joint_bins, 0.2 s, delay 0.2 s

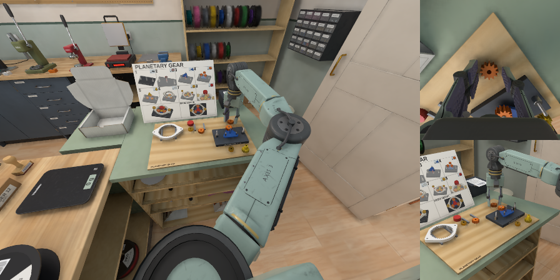R joints 57 99 -88 61 -83 97 -129, 807 -287 36, 0 0 -100, -73 -68 0, 43. Torso joints 619. Camera 235 -20 491, 69 -18 -70, -25 -97 0

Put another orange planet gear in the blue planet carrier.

128 128 128 128 128 128 128 64 128
